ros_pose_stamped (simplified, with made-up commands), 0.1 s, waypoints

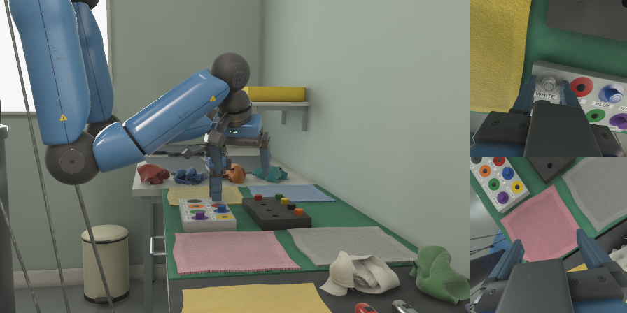R 444 -99 1004, 20 42 -88, 90 -43 0, 94. L 445 305 846, 0 0 -100, 1 -100 0, 44. Base. Camera 246 -1070 1181, 18 97 -15, 98 -18 1
right_pose: {position: {x: 0.4439, y: -0.0991, z: 1.0040}, orientation: {x: -0.820, y: -0.519, z: -0.204, w: 0.130}}
right_gripper: {position: 0.0940}
left_pose: {position: {x: 0.4446, y: 0.3049, z: 0.8465}, orientation: {x: -1.000, y: -0.003, z: -0.002, w: 0.001}}
left_gripper: {position: 0.0437}
base: {forward: 0.0000, left: 0.0000, turn_left: 0.000}

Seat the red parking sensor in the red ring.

right_pose: {position: {x: 0.4442, y: -0.0991, z: 1.0036}, orientation: {x: -0.823, y: -0.515, z: -0.203, w: 0.128}}
left_pose: {position: {x: 0.4446, y: 0.3049, z: 0.8524}, orientation: {x: -1.000, y: -0.001, z: -0.003, w: -0.002}}
base: {forward: -0.0001, left: 0.0003, turn_left: 0.000}
